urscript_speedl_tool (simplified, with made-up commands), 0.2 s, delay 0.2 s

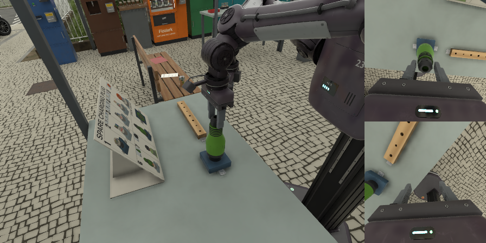R 158 434 712, 0 100 0, 46 0 89, 72. L 75 376 480, 0 100 0, -35 0 94, 46. Base. Camera 583, -5 62 79, 100 9 0

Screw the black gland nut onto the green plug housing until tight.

right: speedl(in_tool([-0.001, 0.001, -0.001, 0.00, 0.00, 0.00]), a=5)
right: rq_move(88)
left: speedl(in_tool([0.000, -0.002, -0.001, 0.00, 0.00, -2.13]), a=5)
left: rq_move(150)
set_base([0.000, 0.000, 0.00])
